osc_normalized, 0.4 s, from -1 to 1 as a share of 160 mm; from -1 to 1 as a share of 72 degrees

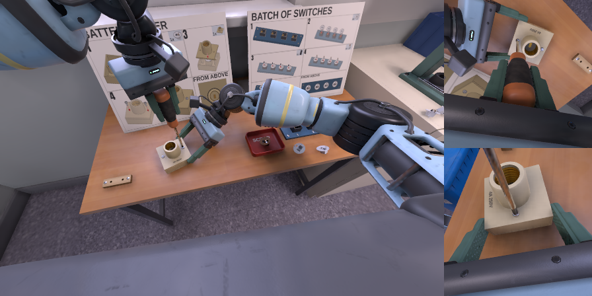R 495 72 26, -32 76 -57, 92 39 -1, 86. L 494 82 181, -1 0 -100, -49 87 0, 29. Camera 224 -9 427, 54 -7 -84, -13 -99 0

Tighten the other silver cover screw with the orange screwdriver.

[0.000, 0.000, 0.000, 0.000, 0.000, 0.000, -0.39, 0.005, -0.009, 0.002, -0.006, -0.006, -0.679, 0.98]
